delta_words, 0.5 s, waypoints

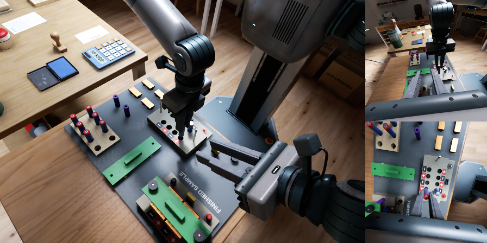R 45 548 368, 0 100 0, 71 0 71, 17. L 89 410 213, -59 54 60, 71 0 70, 34. Camera 662, 7 82 57, 100 -8 0

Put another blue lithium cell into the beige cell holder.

R down 25 tipaway 0 close 17 L right 0
